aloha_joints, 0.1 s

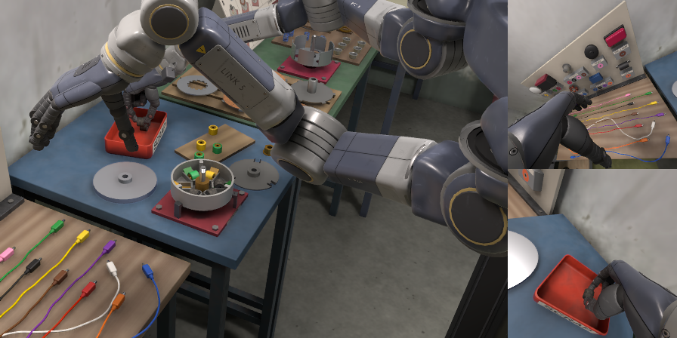R joints 51 81 -114 45 106 -30 -6, 646 -455 54, 0 1 -100, 100 -5 0, 4, tips 15 33 124, 16 60 125, 7 45 63, -10 43 57, -22 42 51. L joints -43 75 40 81 -48 -98 -13, 591 66 337, 0 0 -100, -100 0 0, 96, tips 15 12 123, 21 -106 124, 4 -106 125, -13 -107 122, -28 -104 102. Torso joints 623. Base. Camera 351 742 803, 1 -81 -58, -99 -8 9
[-0.758, 1.308, 0.691, 1.411, -0.841, -1.711, -0.220, 1.00, 0.015, 0.012, 0.123, 0.021, -0.106, 0.124, 0.004, -0.106, 0.125, -0.013, -0.107, 0.122, -0.028, -0.104, 0.102, 0.889, 1.420, -1.996, 0.786, 1.849, -0.520, -0.113, 0.04, 0.015, 0.033, 0.124, 0.016, 0.060, 0.125, 0.007, 0.045, 0.063, -0.010, 0.043, 0.057, -0.022, 0.042, 0.051, 0.623, 0.000, 0.000, 0.000]

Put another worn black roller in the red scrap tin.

[-0.758, 1.308, 0.691, 1.414, -0.841, -1.712, -0.222, 1.00, 0.015, 0.012, 0.123, 0.021, -0.106, 0.124, 0.004, -0.106, 0.125, -0.013, -0.107, 0.122, -0.028, -0.104, 0.102, 0.874, 1.374, -1.989, 0.748, 1.834, -0.497, -0.137, 0.00, 0.016, 0.047, 0.119, 0.018, 0.047, 0.121, 0.007, 0.045, 0.064, -0.011, 0.043, 0.057, -0.022, 0.042, 0.051, 0.623, 0.000, 0.000, 0.000]
